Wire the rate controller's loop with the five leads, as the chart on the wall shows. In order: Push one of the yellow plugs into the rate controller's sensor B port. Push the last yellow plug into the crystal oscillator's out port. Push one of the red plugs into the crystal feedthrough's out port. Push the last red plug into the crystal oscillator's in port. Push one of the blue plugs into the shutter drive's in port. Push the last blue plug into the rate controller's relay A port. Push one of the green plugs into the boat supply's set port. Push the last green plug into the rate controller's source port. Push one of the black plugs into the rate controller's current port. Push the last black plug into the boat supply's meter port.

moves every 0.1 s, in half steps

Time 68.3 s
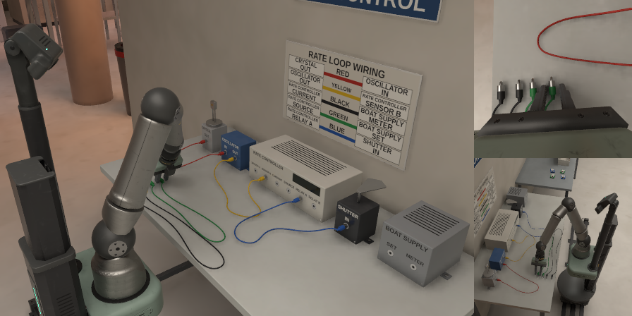C527 R427706616471587539581500559025e450598523

hold
hold
hold
R500498500
R500484500
R500464500
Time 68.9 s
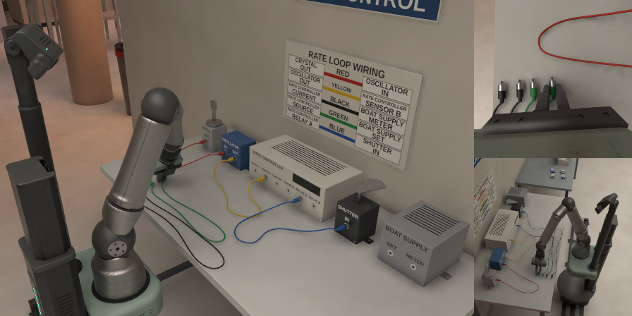C527 R427706616471587539580500560013e449598522

R506440498500502498500
R516422493500506498500
R535416484500512498500
R559418477502518498500
R579432467502526496500
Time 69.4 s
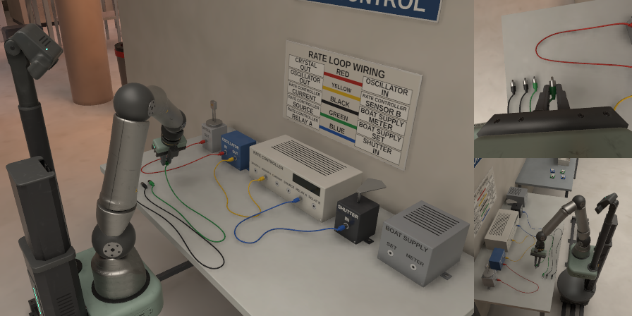C527 R433687614475588541584499554013e433591510

R590446460502530496500
R596454460502532496500
R598458458502532494500
R598460456500532492500
R598464452500532494500
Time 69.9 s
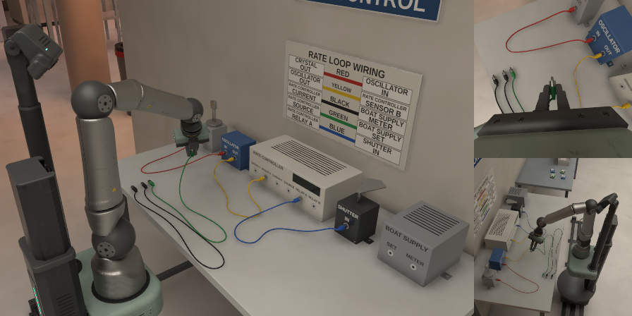C527 R462671601495588548597493524013e411589507

R598470446500532494500
R598476442500530494500
R595484438500528494500
R595492432500528494500
R591498430498528494500
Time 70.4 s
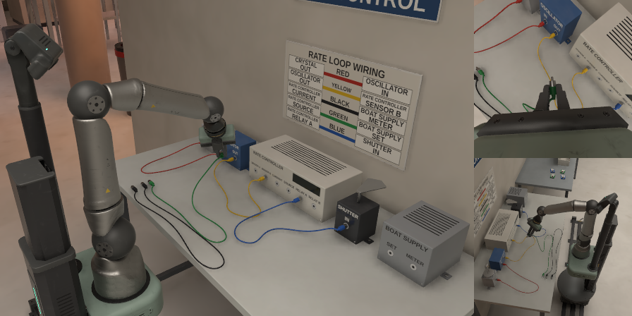C527 R488665585512587547599488496013e410589507

R591502426498528494500
R589506424498526494500
R585510422498524496500
R583516422498524496500
R579520421498522496500
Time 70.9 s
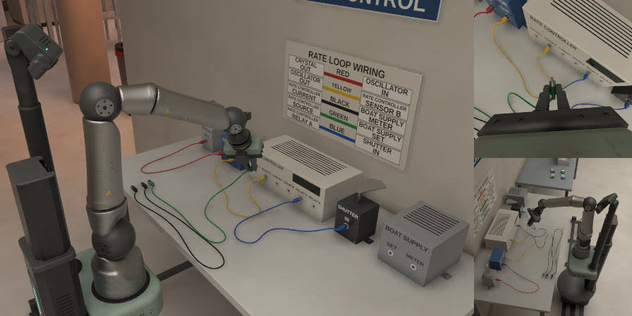C527 R513668564527587540595484472013e419589504

R577522419498520494500
R577524417498520496500
R575526417498522496500
R575528417498522496500e551508466
R575526417498520496500
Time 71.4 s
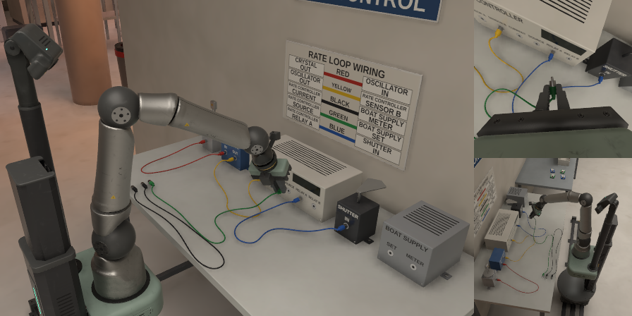C527 R534675541537587532587480454013e432590497

R577526417498520496500
R575526421498520496500
R573526417498520496500
R572526415496520496500
R575526417496520496500
